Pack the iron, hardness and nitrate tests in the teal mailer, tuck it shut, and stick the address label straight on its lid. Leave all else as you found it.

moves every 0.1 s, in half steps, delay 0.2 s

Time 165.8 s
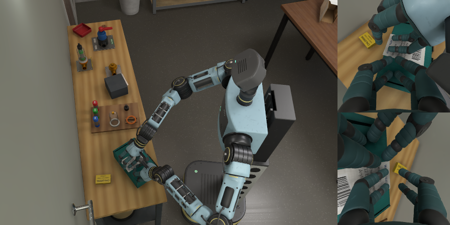C555 R463840410449577461440436453019t519483631i519518631m481518631r481483631e533792495 L480839401446574540561501580003t519510631i519490631m481491631r481509631e565795326

R538506534e503510549 Lm500499501
R542506536t500497501r500497501
R542504536t500496501r500496501
R545504535t500495501r500495501
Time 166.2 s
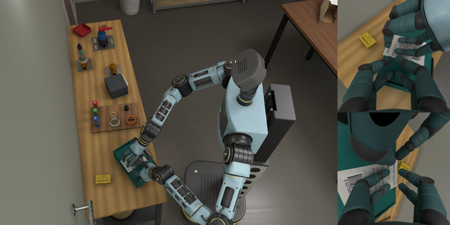C555 R469840415449576460440435453017t519485630i519518631m481518631r481485630e534794503 L480839401446574540561501580003t519510631i519490631m481491631r481509631e565795326

R543504534
R542506536t500495501r500495501 Lm500498501
R538506534r500495501
R533506527t500495501
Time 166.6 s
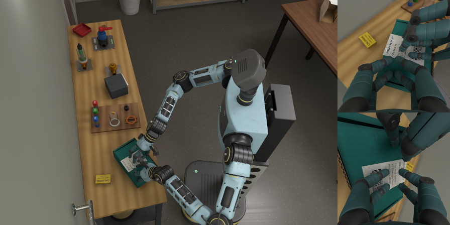C555 R477840421449576460440435453018t519484630i519518631m481518631r481484630e536797512 L480839401446574540561501579003t519510631i519490631m481491631r481509631e565795326

Rr500494502
Rt500494502
Rr500494502 Lm500498502
hold
